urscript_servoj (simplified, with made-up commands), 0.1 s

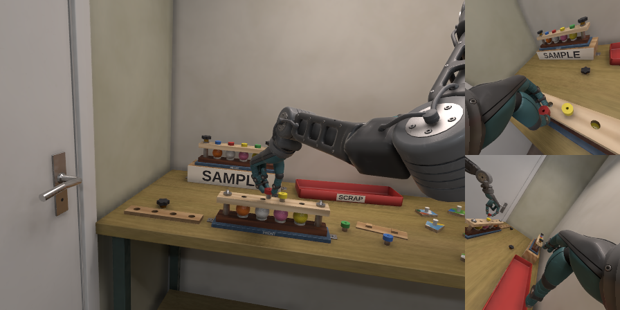R joints -29 2 30 139 72 -74 -54, 355 -261 1097, 38 32 -87, 67 55 50, 96, tips 15 -12 123, 21 106 124, 4 106 125, -13 107 122. L joints -14 53 -7 120 38 -53 33, 447 313 991, -1 -17 -99, -100 3 0, 16, tips 15 -32 124, 24 -63 125, 6 -63 125, -10 -43 56. Torso joints 526. Base. Camera -74 962 1263, 70 -68 -22, -68 -73 6
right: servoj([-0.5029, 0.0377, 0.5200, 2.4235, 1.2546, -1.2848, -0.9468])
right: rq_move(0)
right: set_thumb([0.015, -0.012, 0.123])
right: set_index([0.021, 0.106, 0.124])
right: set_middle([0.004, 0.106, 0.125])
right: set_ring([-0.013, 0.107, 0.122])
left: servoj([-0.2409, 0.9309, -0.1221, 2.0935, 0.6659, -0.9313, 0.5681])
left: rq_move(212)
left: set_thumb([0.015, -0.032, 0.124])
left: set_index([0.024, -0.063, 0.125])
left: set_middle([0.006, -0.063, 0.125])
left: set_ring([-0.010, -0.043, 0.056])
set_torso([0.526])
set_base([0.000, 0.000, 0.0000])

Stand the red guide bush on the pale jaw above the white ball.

left: servoj([-0.1041, 0.9487, -0.2140, 2.0181, 0.8002, -0.9151, 0.4126])
left: rq_move(251)
left: set_thumb([0.018, -0.052, 0.116])
left: set_index([0.022, -0.052, 0.121])
left: set_middle([0.006, -0.054, 0.121])
set_base([0.000, 0.000, 0.0001])
